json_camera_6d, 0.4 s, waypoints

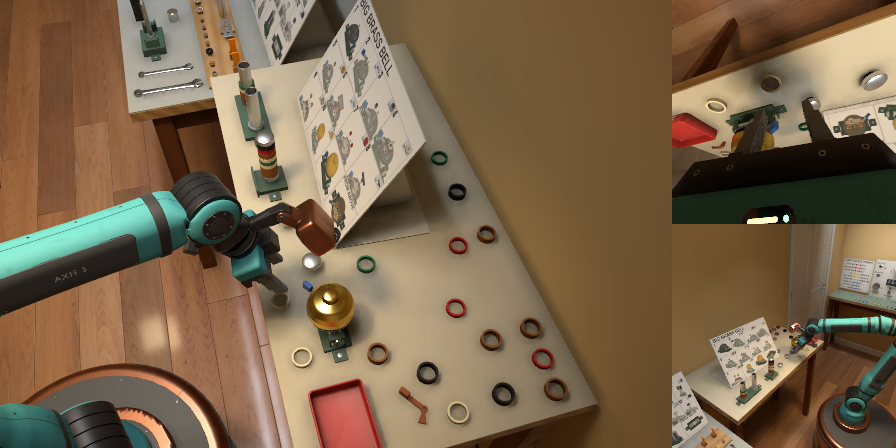R -101 83 1029, 38 47 79, -18 -80 57, 50. Camera 959, 0 -58 -81
{"arm": {"position": [-0.101, 0.083, 1.029], "rotation": [-0.906, 0.362, 0.219, -0.184, -0.803, 0.566], "gripper": 0.050}}

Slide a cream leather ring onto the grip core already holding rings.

{"arm": {"position": [-0.097, 0.110, 1.039], "rotation": [-0.900, 0.371, 0.230, -0.184, -0.800, 0.571], "gripper": 0.050}}
